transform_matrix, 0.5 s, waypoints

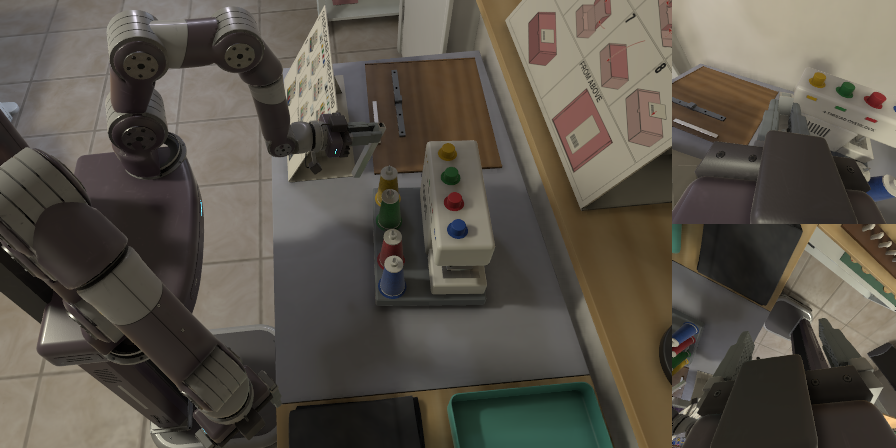R 246 -363 373, 0 0 -100, -77 -64 0, 94. L 526 280 283, 95 18 -25, 19 -98 -1, 17. Base. Camera 402 -586 1226, 1 55 -83, 99 -9 -5
right matrix: 0.641 -0.768 0.005 0.246 -0.768 -0.641 0.001 -0.363 0.003 -0.004 -1.000 0.373; gripper: 0.094
left matrix: 0.251 0.187 0.950 0.526 0.038 -0.982 0.184 0.280 0.967 -0.010 -0.253 0.283; gripper: 0.017
base: 0.000 0.000 0.000

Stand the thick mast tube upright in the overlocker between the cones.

right matrix: 0.641 -0.768 0.004 0.247 -0.768 -0.641 0.001 -0.364 0.002 -0.004 -1.000 0.372
left matrix: -0.118 -0.092 0.989 0.525 0.008 -0.996 -0.091 0.145 0.993 -0.003 0.119 0.242; gripper: 0.007
